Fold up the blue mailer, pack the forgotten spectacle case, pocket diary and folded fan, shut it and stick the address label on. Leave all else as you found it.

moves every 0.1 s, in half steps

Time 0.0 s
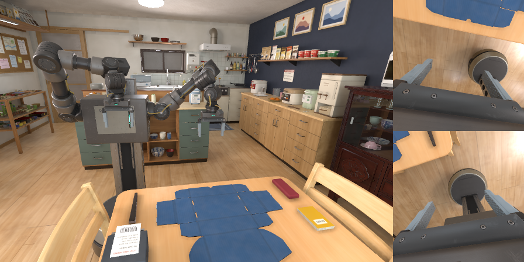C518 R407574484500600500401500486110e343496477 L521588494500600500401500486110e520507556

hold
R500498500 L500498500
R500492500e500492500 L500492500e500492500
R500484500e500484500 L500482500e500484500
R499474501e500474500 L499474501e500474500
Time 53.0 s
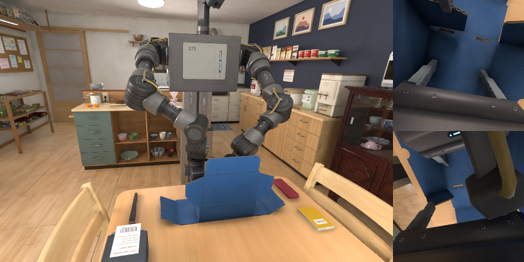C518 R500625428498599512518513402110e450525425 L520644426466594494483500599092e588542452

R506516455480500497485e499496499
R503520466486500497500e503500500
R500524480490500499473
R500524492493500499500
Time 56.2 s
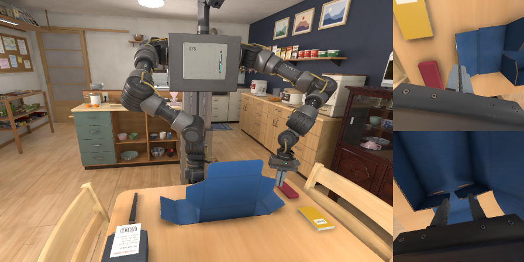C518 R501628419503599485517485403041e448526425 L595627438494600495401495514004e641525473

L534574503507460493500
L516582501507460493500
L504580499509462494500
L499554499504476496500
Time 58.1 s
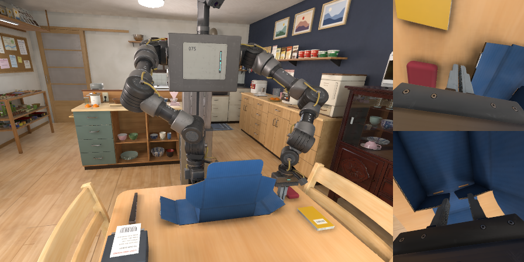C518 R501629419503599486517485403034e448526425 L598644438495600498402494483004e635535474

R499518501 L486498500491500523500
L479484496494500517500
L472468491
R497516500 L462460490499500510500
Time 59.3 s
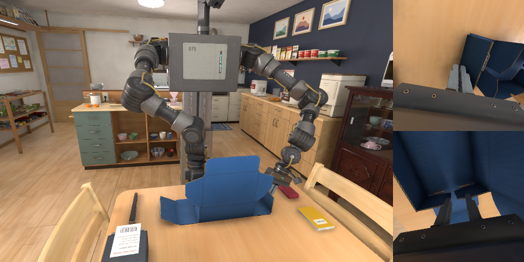C518 R501629420503599486517486403030e448526425 L580639436461591488410459485009e638537481

L489452497487494499540
L477442494484494499529
L463444491483492497526
L441452486
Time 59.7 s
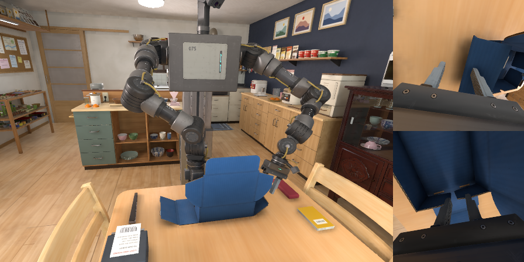C518 R501629420503599486517486403030e448526425 L577630435463590478410459485062e643534485

L424466483496498501491
L417490481499500504500
L422512484499500507483e458526469
L436520487499500501500e458526472
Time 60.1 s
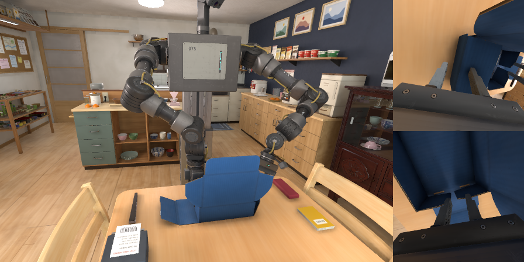C518 R501629420503599486517486403030e448526425 L562626432461589475411457485045e637537480

L451520490497498494496e462522473
L463518491494496486500e463522477
L475520491493496479500
L486522491490496470500
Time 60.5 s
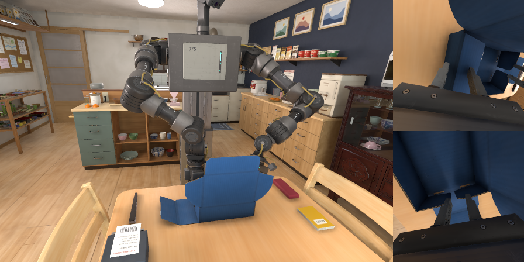C518 R501629420503599486517486403030e448526425 L554629431468590471409462485041e630541475

L494524491489494466500
L500522492489494466500
L503520492492496472500
L503518492494498475500
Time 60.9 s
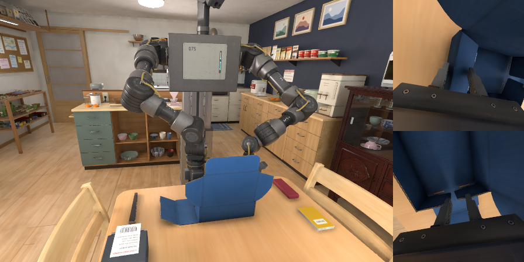C518 R501629420503599486517486403030e448526425 L553632430487592464403480484041e622545471

L504518490494498477496
L504524487490498479500
L507530482485498479490
L510532482483498480487e470508487
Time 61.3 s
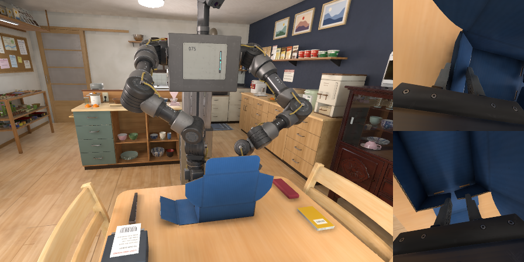C518 R501629420503599486517486403030e448526425 L554636428501591458402494483033e615548469

L511528483483500483490
L516524485487500490483
L520520489
L514514489500500500491
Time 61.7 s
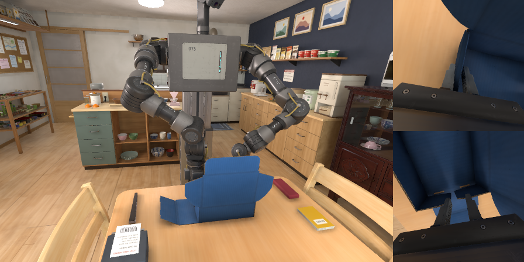C518 R501629419503599486517485403031e448526425 L557639426508586450401500484015e613548468

hold
L507508493500500500495
hold
L506508494
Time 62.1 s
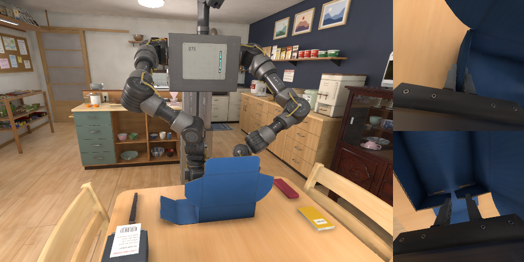C518 R501629419503599486517485403031e448526425 L557640426507587450401499484010e614547468

L506516494
L504524493
L504528493501498499500
L504526496
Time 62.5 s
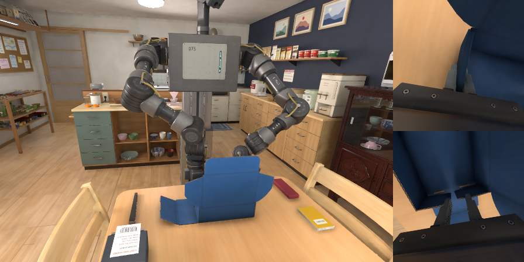C518 R501629419503599486517485403031e448526425 L558641426508586450401500484010e613548468

L504528496
L504530496
L504534496
L504534496
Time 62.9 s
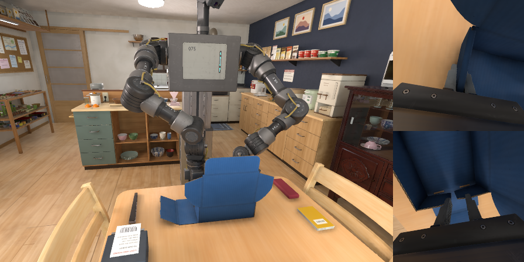C518 R501629420503599485517485403030e448527425 L557643426508587451401500484010e612549468

L504534496
L504534496496498499504
hold
L506534494496498499500
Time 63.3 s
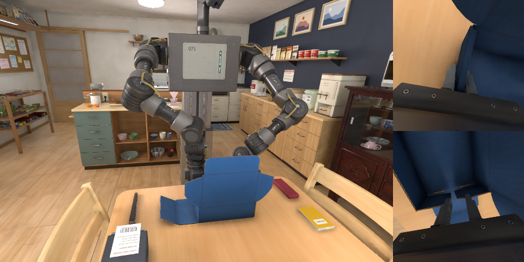C518 R501629420503599485517485403030e448527425 L557643426507588452401500484014e612549468

L504534493
L504534493
hold
hold
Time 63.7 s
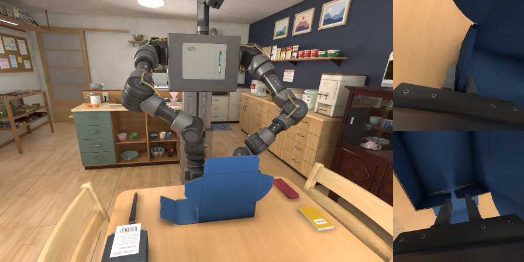C518 R501629420503599485517485403030e448527425 L557643426507588454401500484014e612549469

hold
hold
L506518492492500497486
R497510500503500500477 L506504492e496494490
R482482498503502500500 L504502493
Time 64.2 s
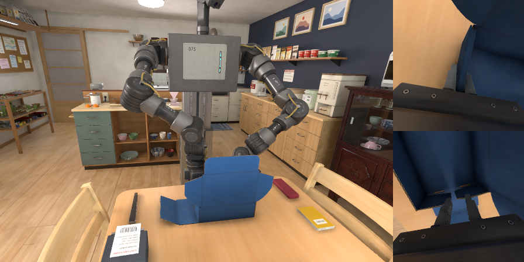C518 R501629420503599486517485403030e448527425 L558643426507588453401500484010e612549468

R463452497503506500500 L503504492
R452448494503520500500
R449470497504532499500
R451494496504540499500e459494501
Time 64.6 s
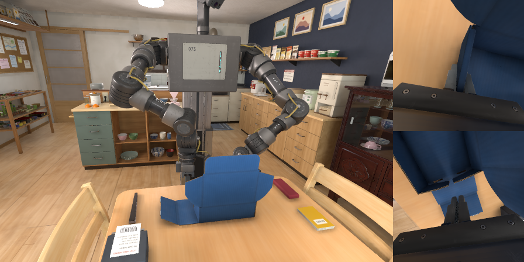C518 R492621419502599487503487401004e439522423 L558643426508587452401500484009e612549468

R451502493504542499500
R452504491504542499500
R451506493504542499500
R449506494504542499500
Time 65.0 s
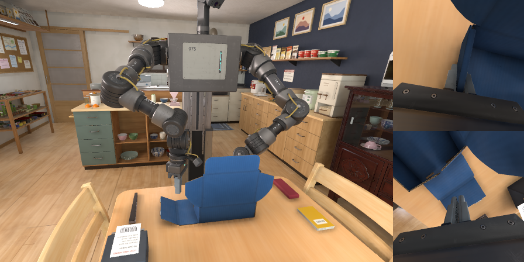C518 R482621418500599489474490404004e430522424 L558643426508588453401500484009e612548468

R449506494504542499500
R452506494504542496500
R453506493503542497500
R452510494503542497500
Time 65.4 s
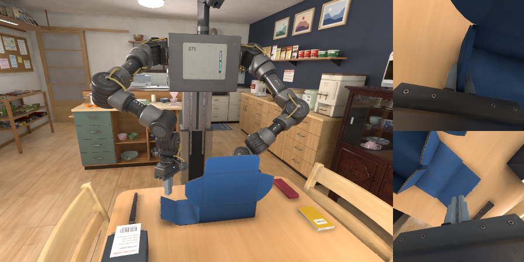C518 R473622416499600492448492415004e421523427 L558643426508588453401500484009e612548468

R453512493504540499500e463502511
R453518493504542499500e463506514
R458522491503542497500e469508514
R460532494503542497500
